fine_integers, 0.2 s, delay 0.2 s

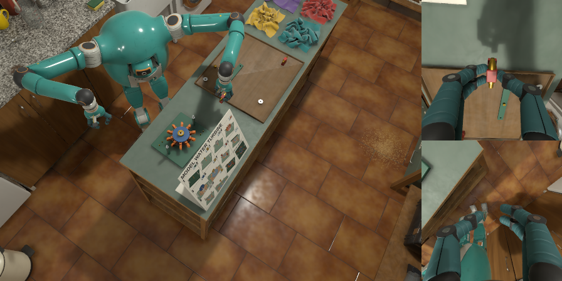R 387 -312 175, 1 0 -100, -18 -98 0, 28, tips 0 -23 145, 12 22 147, -12 22 147. L 471 322 123, -1 1 -100, -86 -51 1, 13, tips 0 15 145, 12 -15 146, -12 -15 146. Base. Camera 1248 -169 1520, -37 20 -91, 44 90 2
38723,-31193,17496,-31254,2876,-153,2822,0,-2319,14519,1152,2246,14707,-1151,2181,14708,47135,32169,12308,27279,-15580,-250,1299,0,1528,14526,1151,-1478,14640,-1152,-1485,14622,0,0,0

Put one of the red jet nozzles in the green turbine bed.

38692,-31187,17544,-31247,2875,-161,2854,0,-2328,14516,1152,2256,14702,-1152,2191,14703,48647,23034,15351,30970,-5170,-245,59,0,322,14013,1152,-504,14277,-1151,-552,14262,-11,14,-1
